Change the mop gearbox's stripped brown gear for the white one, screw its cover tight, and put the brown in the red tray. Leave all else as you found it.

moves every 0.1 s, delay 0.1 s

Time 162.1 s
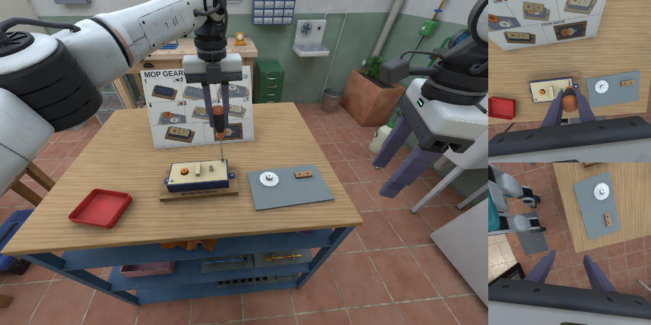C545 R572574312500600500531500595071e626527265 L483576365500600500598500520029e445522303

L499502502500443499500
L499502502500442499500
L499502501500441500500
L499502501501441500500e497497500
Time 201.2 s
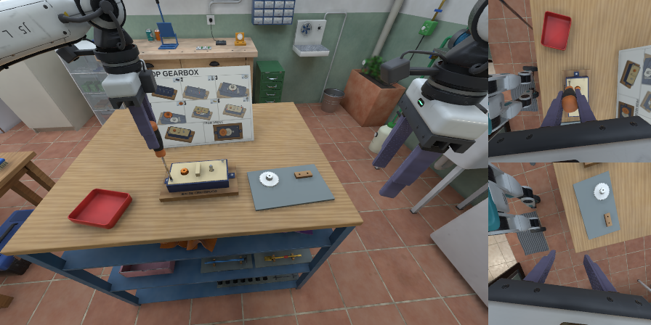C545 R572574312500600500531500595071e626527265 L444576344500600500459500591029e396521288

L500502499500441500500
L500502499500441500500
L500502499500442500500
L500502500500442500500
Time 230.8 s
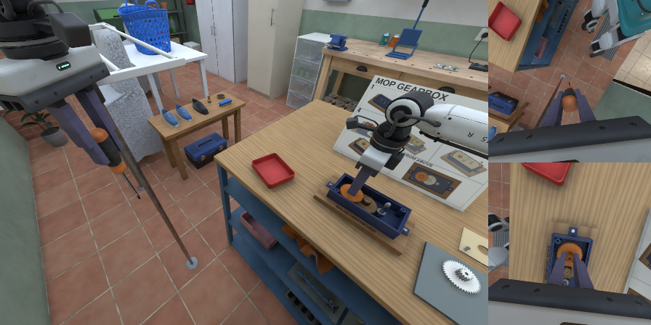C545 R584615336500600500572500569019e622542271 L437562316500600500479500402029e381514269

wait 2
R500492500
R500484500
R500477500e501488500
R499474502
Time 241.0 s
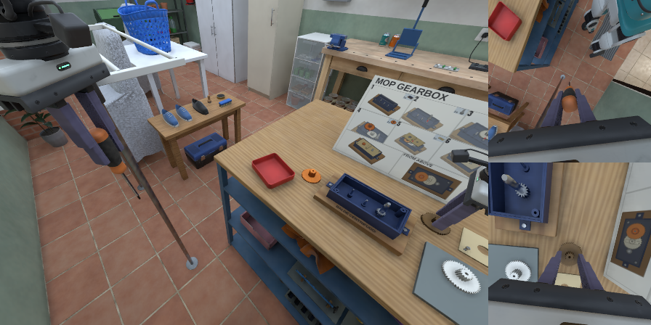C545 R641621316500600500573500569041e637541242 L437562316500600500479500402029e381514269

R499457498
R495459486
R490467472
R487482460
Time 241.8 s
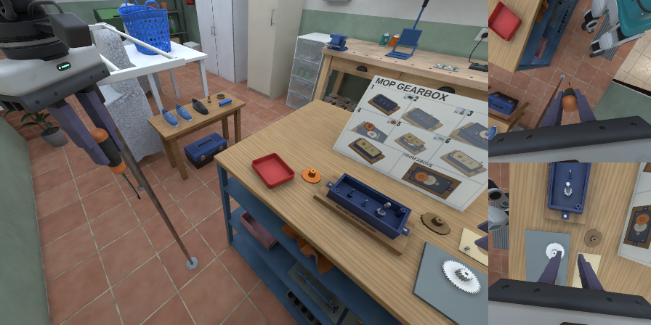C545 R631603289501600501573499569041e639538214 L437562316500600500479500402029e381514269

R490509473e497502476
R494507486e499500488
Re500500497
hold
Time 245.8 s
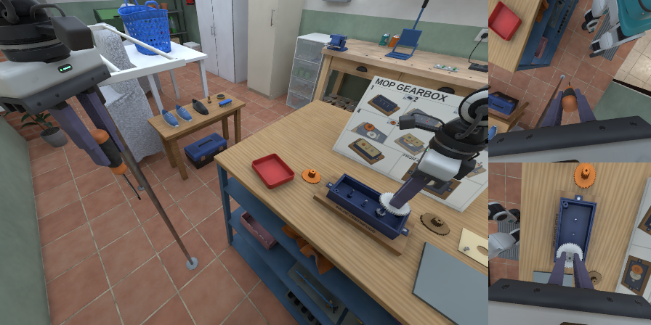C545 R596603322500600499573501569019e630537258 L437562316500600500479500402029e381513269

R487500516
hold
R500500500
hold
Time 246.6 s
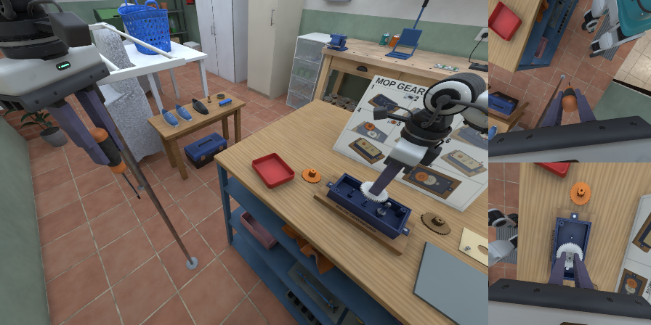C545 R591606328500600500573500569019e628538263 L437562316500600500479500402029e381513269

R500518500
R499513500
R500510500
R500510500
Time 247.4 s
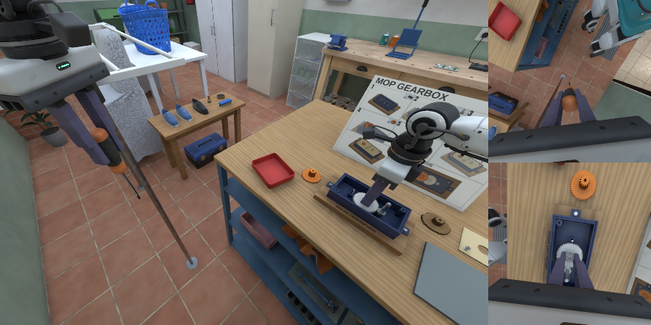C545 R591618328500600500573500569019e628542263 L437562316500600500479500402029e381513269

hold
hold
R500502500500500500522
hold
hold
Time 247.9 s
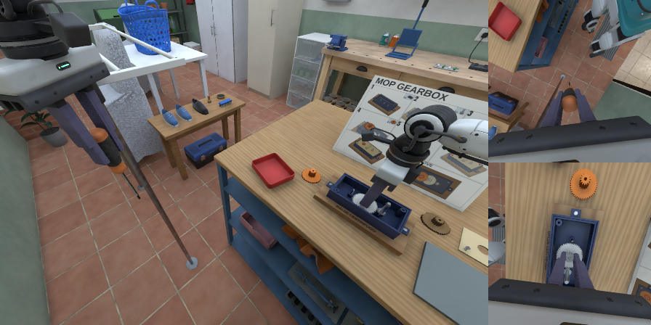C545 R591619328500600500573500569020e628542263 L437562316500600500479500402029e381513269

hold
hold
hold
R500497500
R500488500
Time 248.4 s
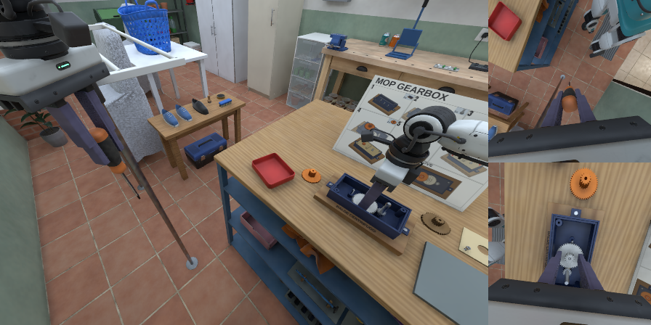C545 R591619328500600500573500569041e628542263 L437562316500600500479500402029e381513269

R500476500
R497465504
R491460511
R479474524
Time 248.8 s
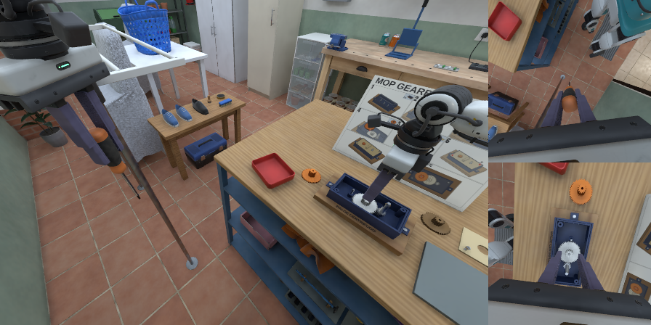C545 R590605330500600500573500569041e627538265 L437562316500600500479500402029e381513269

R469491536e471494538
R465501540e465496540
R464502541
R464502542
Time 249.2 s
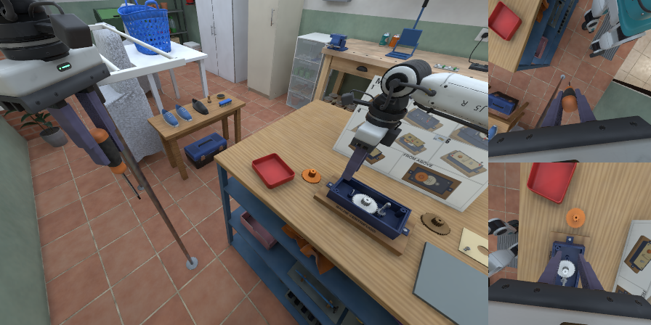C545 R575603347500600499573501569041e612537282 L437562316500600500479500402029e381513269

R466502540
R473507532
R481511523
R491508512
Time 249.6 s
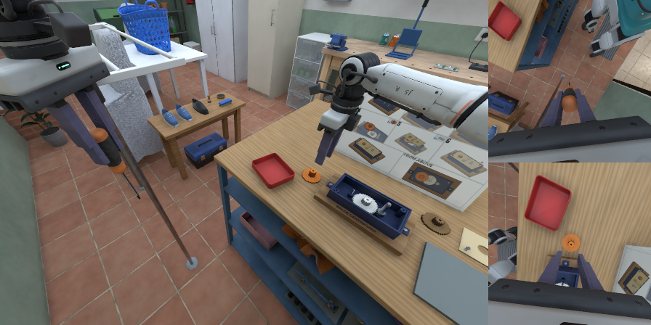C545 R563605361500600499573501569041e594538293 L437562316500600500479500402029e381513269

hold
hold
hold
R501510501
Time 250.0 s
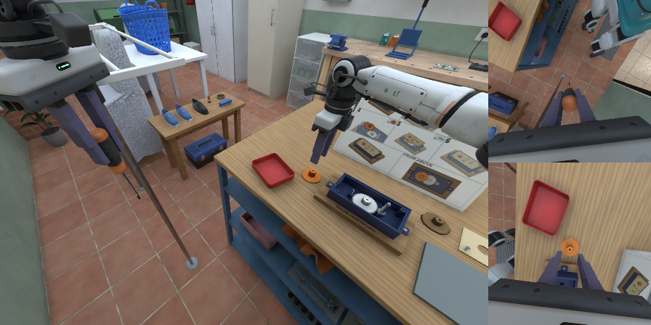C545 R562606362500600500573500569041e593538293 L437562316500600500479500402029e381513269

R501520501
R501526500
R500527500
R500525500
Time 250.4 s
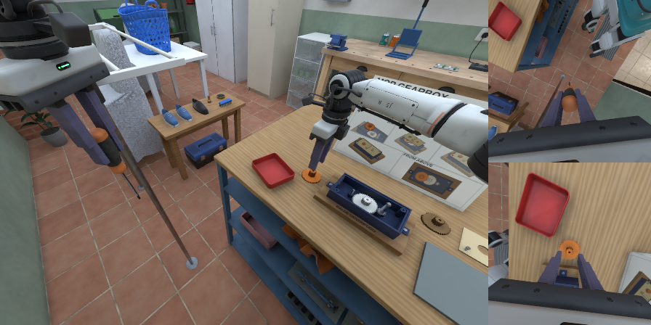C545 R562616362500600500573500569041e593543293 L437562316500600500479500402029e381513269

R500521500
R499517500
R499513500
R500506500
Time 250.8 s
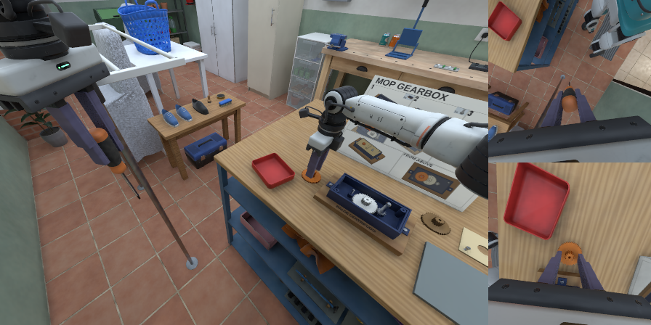C545 R562624362500600500573500569041e592546294 L437562316500600500479500402029e381513269

R501502500
hold
R500500500500500500460
hold
hold
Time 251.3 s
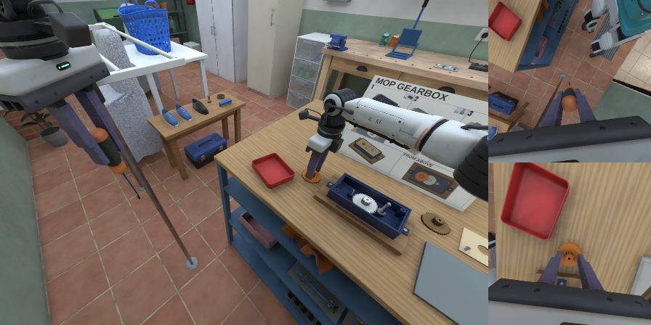C545 R562625362500600500573500569041e592547293 L437562316500600500479500402029e381513269

hold
hold
hold
hold
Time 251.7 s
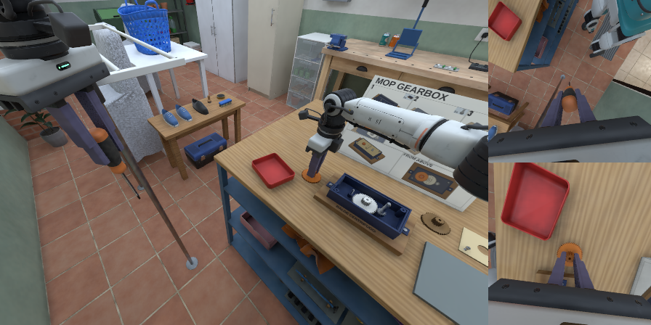C545 R562625362500600500573500569019e592547293 L437562316500600500479500402029e381513269

hold
R500491500
R500480500
R500466500
R501457499
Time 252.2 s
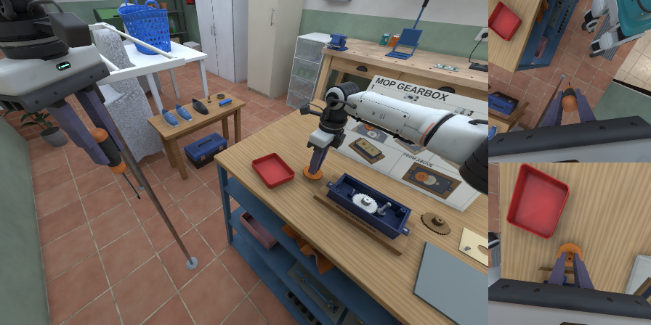C545 R562616362500600500573500569019e593543293 L437562316500600500479500402029e381513269

R505454494
R511459487
R520474476
R528490466
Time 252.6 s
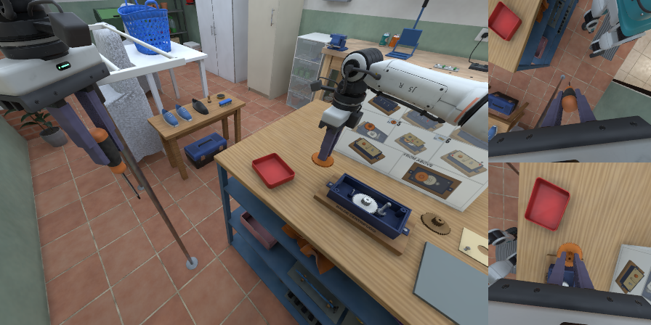C545 R567600356500600501573499569019e602536289 L437562316500600500479500402029e381513269

R532499461
R531501461
R527502466
R522502472
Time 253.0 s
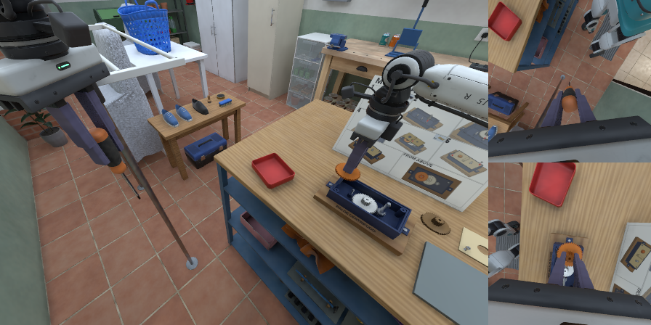C545 R580599340500600501573499569019e619536275 L437562316500600500479500402029e381513269

R513502484
hold
hold
hold
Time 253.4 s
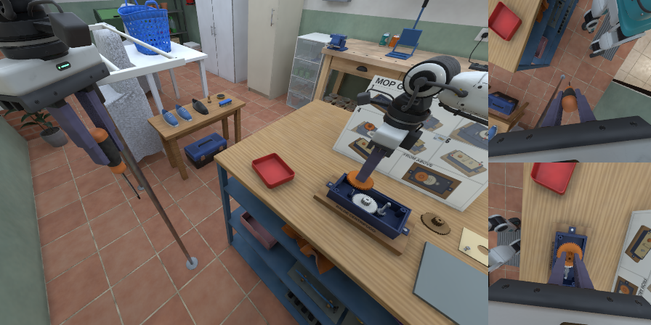C545 R584600336500600500573500569019e622536271 L437562316500600500479500402029e381513269

R501510499
R501519499
R500521500
R500518500e500502501
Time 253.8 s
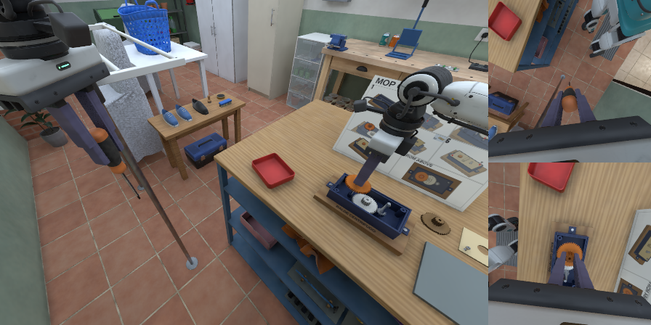C545 R584606336500600500573500569019e622539271 L437562316500600500479500402029e381513269

R500514500
R500510500
R500510500
R500511500
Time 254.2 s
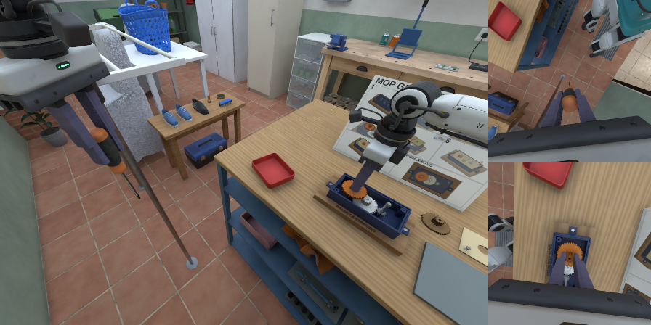C545 R584611336500600500573500569019e622540271 L437562316500600500479500402029e381513269

R500511500
R500510500
hold
hold
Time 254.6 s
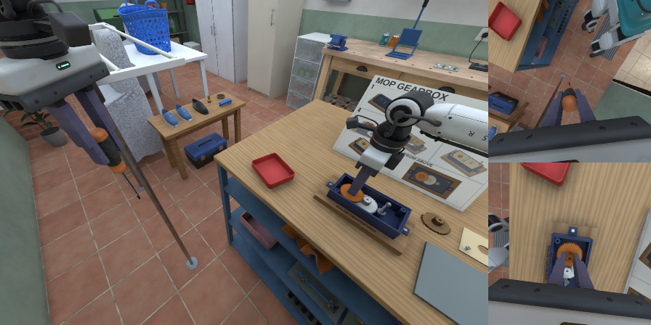C545 R584615336500600500573500569019e622541271 L437562316500600500479500402029e381513269

R500501500
hold
R500501500500500500522
hold
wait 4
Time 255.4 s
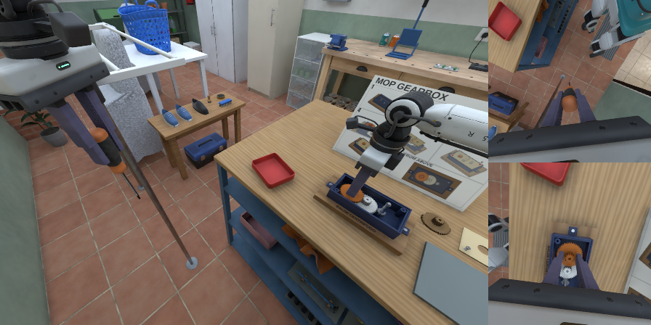C545 R584615336500600500573500569041e622541271 L437562316500600500479500402029e381513269

R500494500
R500483500
R504474498
R512469493
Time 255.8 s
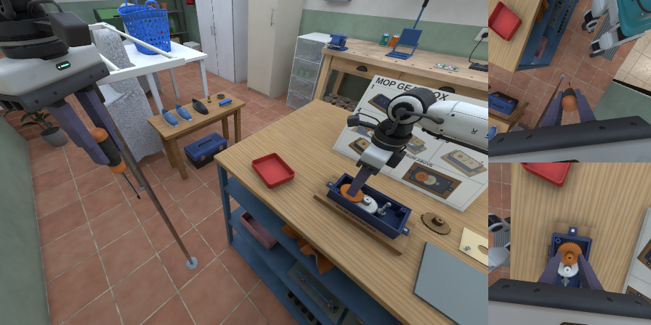C545 R584612336500600500573500569041e622540271 L437562316500600500479500402029e381513269

R523475487500500500505
R535488480
R543498476499500500509
R545501474
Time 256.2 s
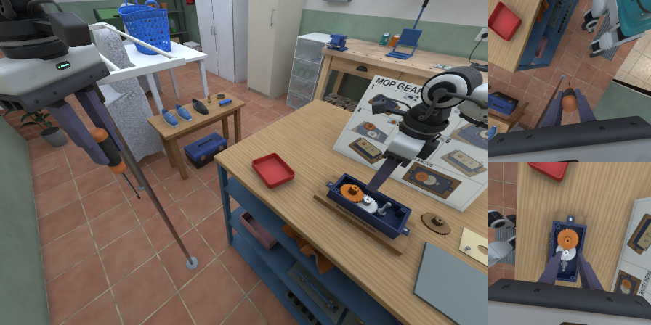C545 R596602329500600501573500569041e630537259 L437562316500600500479500402029e381513269

R545501474500500500512
R545501475500500500500
R544501475499500500504
R544501474
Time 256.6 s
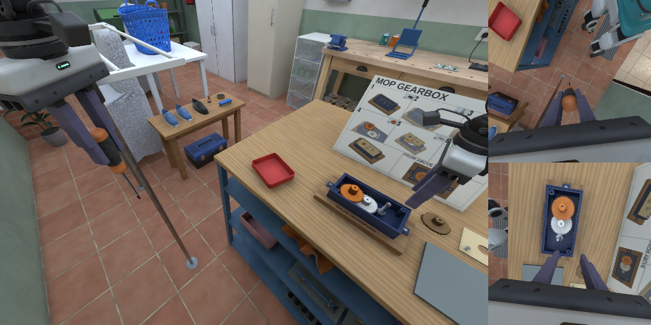C545 R616603318500600501573500569057e636538243 L437562316500600500479500402029e381513269

R545501474500500500503
R545501475
R544501475500500499504
R544501475
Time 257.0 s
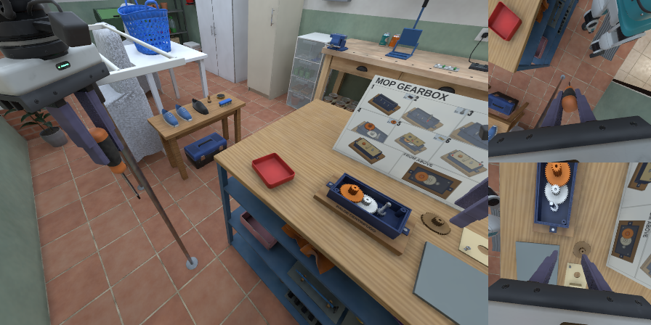C545 R636603306499600501573500569064e639538229 L437562316500600500479500402029e381513269

R545501475499500500503
R545501475
R543503475500500499504
R541508476500500499500
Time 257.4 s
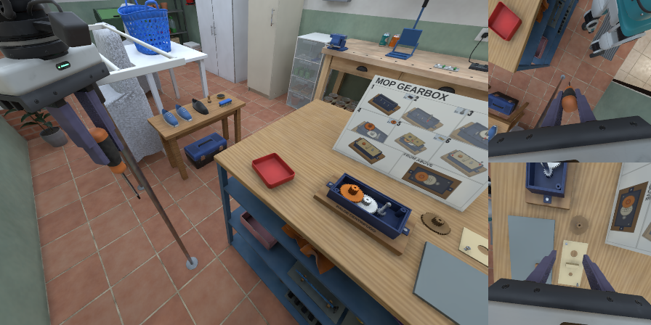C545 R656604295499600500572501569071e639538221 L437562316500600500479500402029e381513269

R531517482
R515526493
R504524499
R500511500
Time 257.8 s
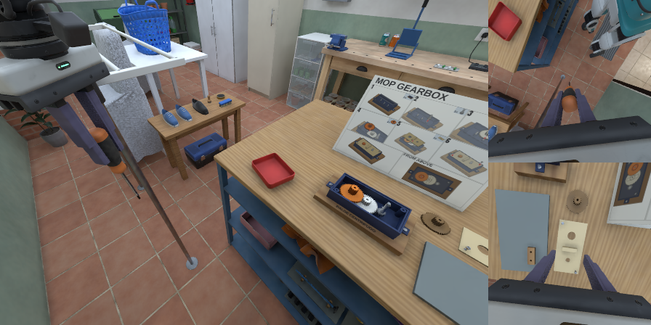C545 R667612289499600500572501569071e639538220 L437562316500600500479500402029e381513269

hold
hold
hold
hold
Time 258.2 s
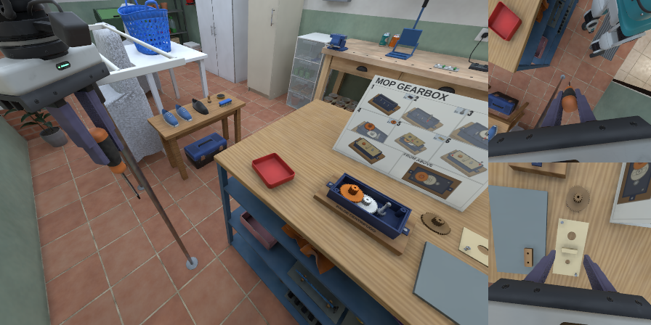C545 R667613289500600500572500569071e639538219 L437562316500600500479500402029e381513269

R499511500
R499521500
R500525500
R500523500
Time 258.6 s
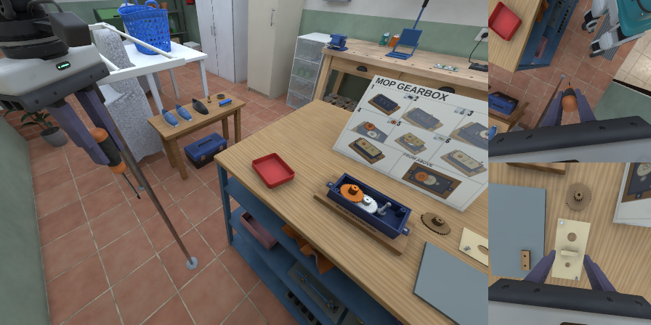C545 R667621289500600500572500569071e639538221 L437562316500600500479500402029e381513269

R500519500
R500514500
R500507499
R500502500
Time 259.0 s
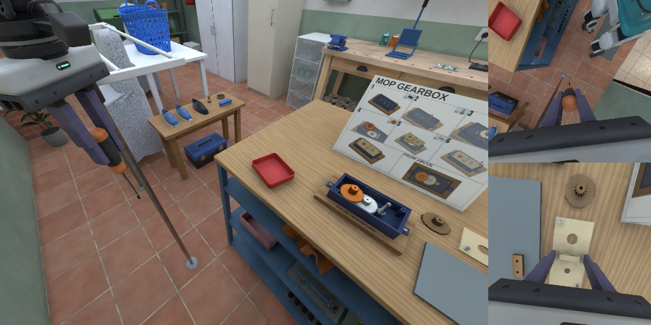C545 R667627289500600500572500569071e639539222 L437562316500600500479500402029e381513269

hold
R500500500500500500460
R500500500500500500460
R500500500500500500460
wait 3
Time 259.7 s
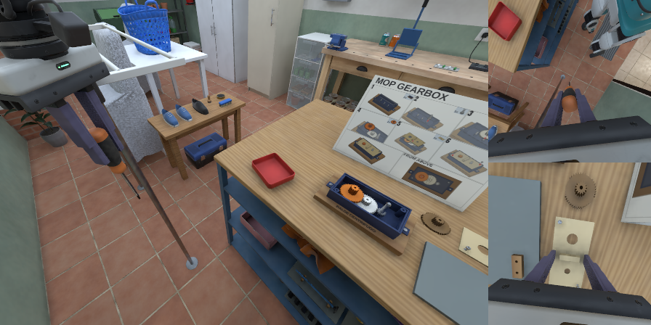C545 R667627289500600500572500569059e639539222 L437562316500600500479500402029e381513269

R500500500500500500460
R500500500500500500490
R500500500500500500490
R500500500500500500490
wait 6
R500490500
R500479500
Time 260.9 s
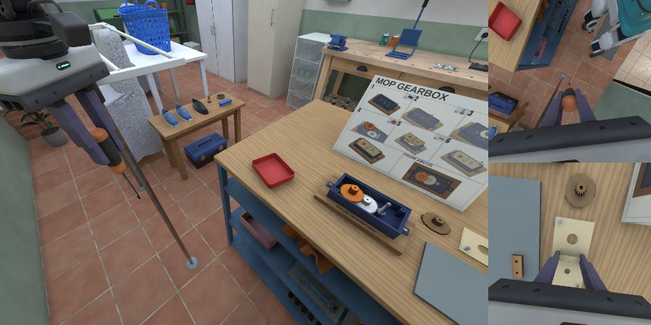C545 R666627289500600500572500569049e639539222 L437562316500600500479500402029e381513269

R500466500
R499457500
R497452503
R492454506
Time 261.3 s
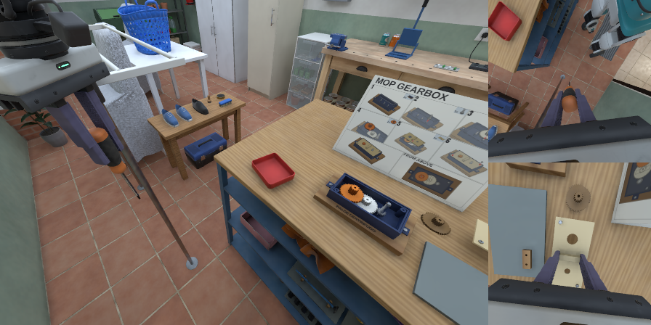C545 R666611289500600500572500569049e639537219 L437562316500600500479500402029e381513269

R479469515
R467485525
R460495530
R459499530
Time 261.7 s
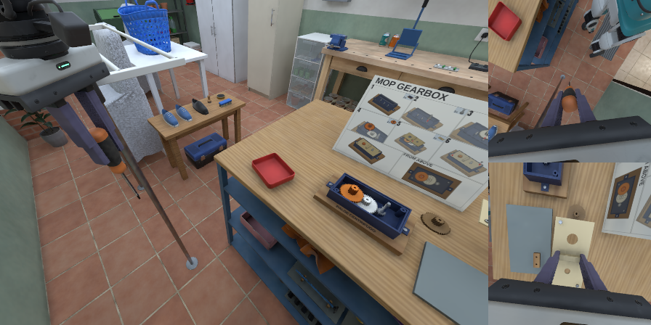C545 R655599297500600500573500569049e639538225 L437562316500600500479500402029e381513269

R459501530
R459501530
R459501530
R459500530e494500530
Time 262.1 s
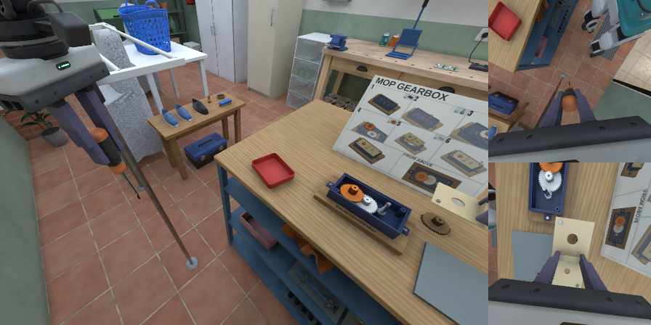C545 R637599310500600499573500569049e638539238 L437562316500600500479500402029e381513269

R459500530e492499533
R459500530e490500534
R459501530e488501534
R460500530
